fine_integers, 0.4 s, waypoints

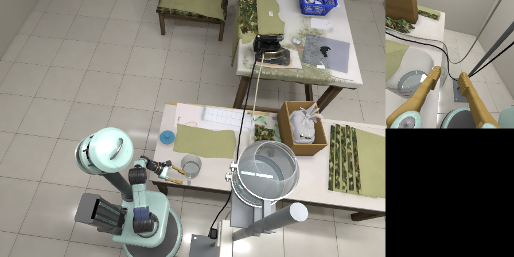R 187 266 170, 89 -13 -44, -14 -99 0, 38. Camera 284 -98 1486, -5 45 -89, 99 13 1
18656,26576,17030,26001,-1889,16212,3798

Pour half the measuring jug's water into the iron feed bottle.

18970,26689,13735,24750,-1812,17944,3798
